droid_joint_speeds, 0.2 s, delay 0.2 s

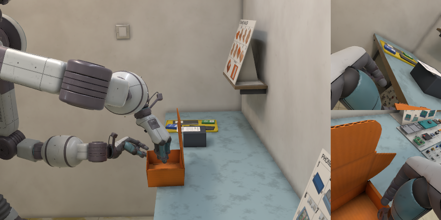R joints 100 39 -102 110 53 -91 148, 674 -124 871, 9 25 -96, 38 -90 -20, 0, tips 21 41 153, 24 69 156, 8 54 93. L joints 13 13 -23 106 -64 -66 148, 643 239 769, 91 2 -41, -4 -99 -13, 30, tips 21 -23 153, 22 -93 154, 9 -54 93. Torso joints 496. Base. Camera 504 -1457 1388, 14 96 -24, 99 -15 -3

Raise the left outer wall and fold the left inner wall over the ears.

[-0.03, 0.25, -0.01, 0.01, -0.15, 0.91, -0.90, 1.00, 0.000, 0.016, 0.000, 0.000, 0.000, 0.000, 0.000, 0.000, 0.000, 0.00, 0.00, 0.00, -0.01, 0.00, 0.00, 0.01, 0.75, 0.000, 0.000, 0.000, 0.000, 0.000, 0.000, 0.000, 0.000, 0.000, 0.004, 0.000, 0.000, 0.00]
